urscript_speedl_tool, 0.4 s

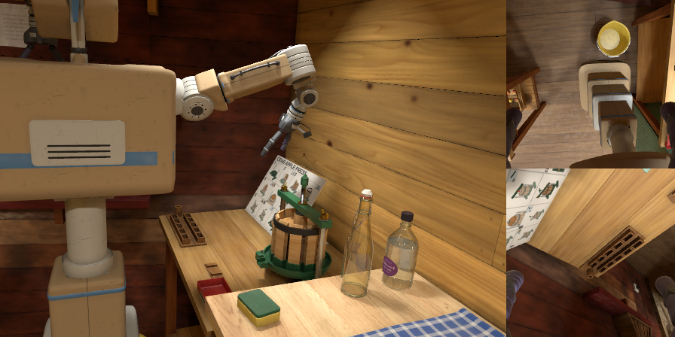R 93 301 1419, -39 89 25, -54 0 -84, 126, tips 0 -72 146, 0 71 147. L -659 84 1306, 0 100 0, 94 0 33, 126, tips 0 75 146, 0 -74 147. Base. Camera 1476, 2 25 97, 100 -6 0

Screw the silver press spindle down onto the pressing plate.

halt
